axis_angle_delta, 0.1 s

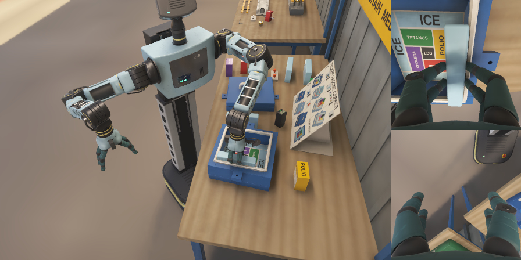R 306 -467 262, 0 0 -100, 0 100 0, 112, tips 19 -66 131, 19 66 131, -19 66 131, -19 -66 131. L 501 -41 127, -1 0 -100, 63 -78 0, 30, tips 19 23 131, 19 -23 131, -19 -23 131, -19 22 131. Base. Camera 1034 -498 991, -63 33 -70, 54 83 -10

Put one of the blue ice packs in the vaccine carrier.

right position: 0.0 0.0 0.0; rotation: -0.66 -0.75 -0.02 0.1
left position: -0.1 0.0 0.3; gripper: 3.6; thumb: 0.0 0.4 0.0; index: 0.0 -0.4 0.0; middle: 0.0 -0.4 0.0; ring: 0.0 0.4 0.0
base: 0.0 0.0 0.0
